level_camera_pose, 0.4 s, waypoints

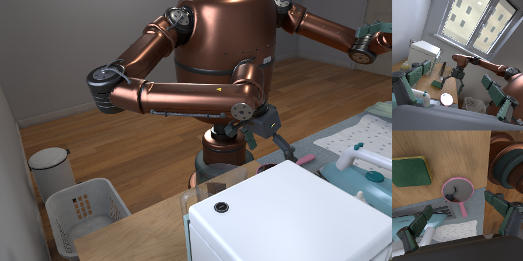R 191 484 730, 32 93 20, -55 1 83, 138. L 445 179 751, -91 7 -40, -41 -22 89, 138. Camera 561, -3 46 89, 100 6 0
R548621433532593520445501583138 L611545438409507460459478589138

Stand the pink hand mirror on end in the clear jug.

R552636436535591522447500585138
